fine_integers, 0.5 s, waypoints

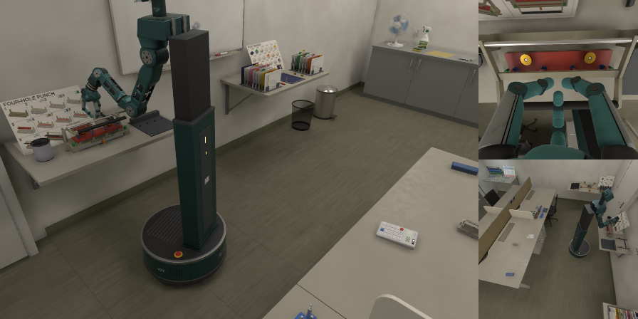R 517 19 162, 0 0 -100, -79 -61 0, 17, tips 0 -17 152, 14 8 153, -15 9 152. Base. Camera -908 1329 950, 32 -79 -52, -92 -39 2
51717,1901,16202,-28187,13859,15,1701,0,-1741,15220,1354,782,15257,-1504,868,15231,0,0,0

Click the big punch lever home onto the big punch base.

57863,-395,16393,-28313,13524,-90,57,0,-977,15221,427,235,15281,-786,485,15241,0,0,-3
